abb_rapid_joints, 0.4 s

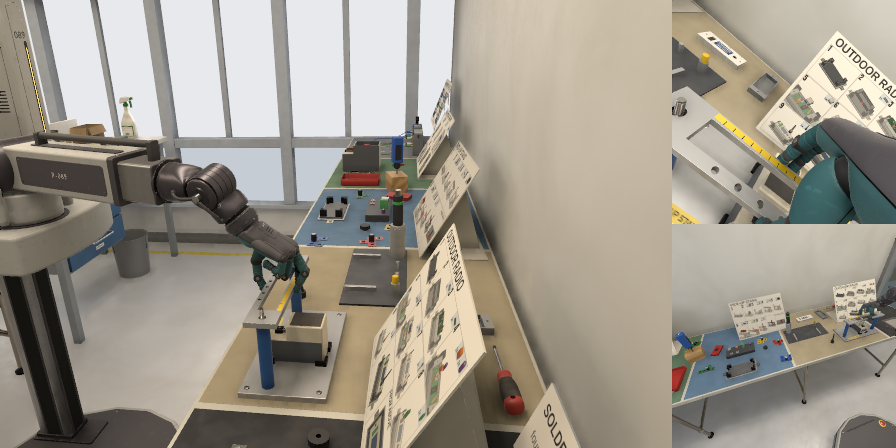R joints 18 89 66 14 -56 -23, 679 -146 153, -1 2 -100, 100 1 -1, 52, tips 15 12 123, 24 79 123, 7 79 123, -8 29 64, -17 31 56. Torso joints 678. Base. Camera 913 -995 587, -14 93 -34, 99 13 -3
MoveAbsJ [17.7,89.5,66.4,14.2,-55.5,-22.6], vmax, fine, tool0;
g_MoveTo 52.5;
Set_thumb [15.4,11.6,122.6];
Set_index [23.7,79.2,123.2];
Set_middle [6.6,79.0,122.7];
Set_ring [-7.6,28.5,64.2];
Set_little [-16.9,31.1,56.2];
Set_torso [678.5];
Set_base [0.0,0.0,0.0];

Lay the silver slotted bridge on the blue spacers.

MoveAbsJ [17.7,89.5,66.6,14.2,-55.6,-22.5], vmax, fine, tool0;
g_MoveTo 56.5;
Set_thumb [15.5,9.7,122.7];
Set_index [24.1,81.3,123.3];
Set_middle [6.7,81.5,123.2];
Set_ring [-7.6,28.5,64.0];
Set_little [-16.5,31.2,56.6];
